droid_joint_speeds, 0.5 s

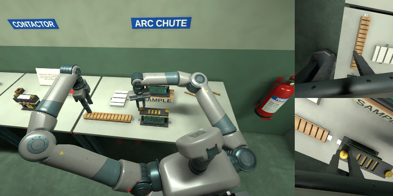R joints 113 -7 -87 77 -68 95 -94, 520 176 150, 0 0 -100, -1 -100 0, 24. L joints -17 128 34 89 126 -101 -70, 498 483 278, 0 0 -100, 100 0 0, 60. Torso joints 565. Base. Camera -109 203 923, 68 -8 -73, -18 -98 -6

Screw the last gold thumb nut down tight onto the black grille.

[0.18, 0.00, -0.25, 0.01, 0.23, -0.21, 1.90, 0.86, 0.00, 0.00, 0.00, 0.00, 0.00, 0.00, 0.00, 0.53, 0.000, 0.000, 0.000, 0.000]
